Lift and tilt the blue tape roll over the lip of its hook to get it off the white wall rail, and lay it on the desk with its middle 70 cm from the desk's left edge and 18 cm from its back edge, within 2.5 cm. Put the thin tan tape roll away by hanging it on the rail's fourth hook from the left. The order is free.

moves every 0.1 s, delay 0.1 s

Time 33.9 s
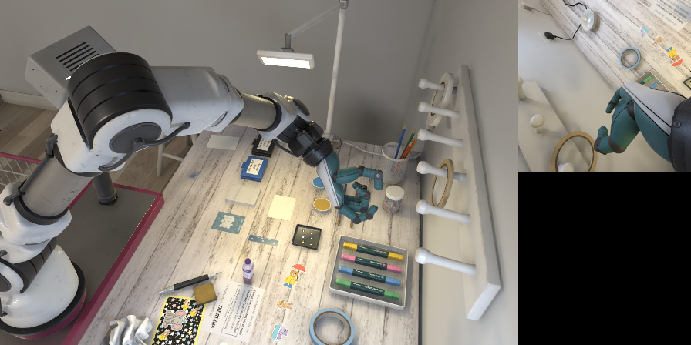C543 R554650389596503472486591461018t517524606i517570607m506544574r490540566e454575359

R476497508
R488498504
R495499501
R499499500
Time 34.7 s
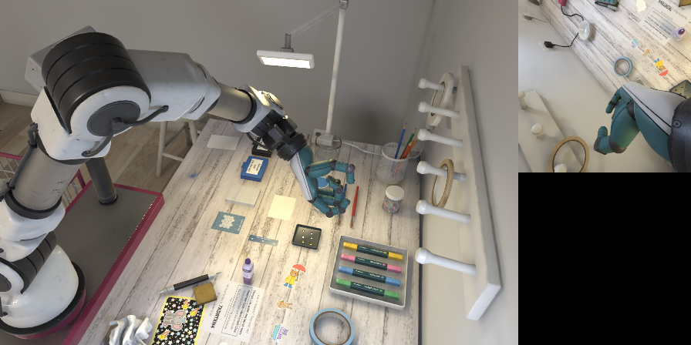C543 R543650392596503471485591461018t517524606i517570607m506544574r490540566e449571361

hold
hold
hold
hold
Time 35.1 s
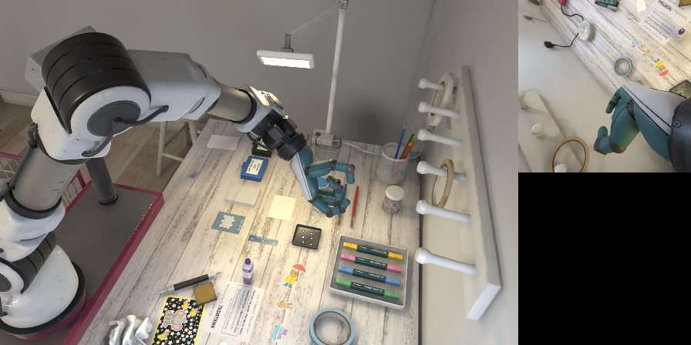C543 R543650392596503471485591461018t517524606i517570607m506544574r490540566e449571361

done
